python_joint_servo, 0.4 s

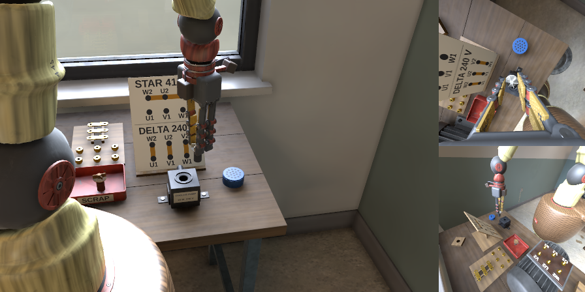R joints 3 11 35 103 0 31 -153, 520 -24 147, 1 0 -100, -50 -87 0, 29. Torso joints 222. Base. Camera -241 -322 718, 77 25 -58, 34 -94 5
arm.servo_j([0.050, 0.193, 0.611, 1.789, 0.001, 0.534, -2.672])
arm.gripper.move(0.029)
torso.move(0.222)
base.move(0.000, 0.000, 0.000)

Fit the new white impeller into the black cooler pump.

arm.servo_j([0.018, 0.148, 0.658, 1.872, 0.001, 0.461, -2.782])
arm.gripper.move(0.019)
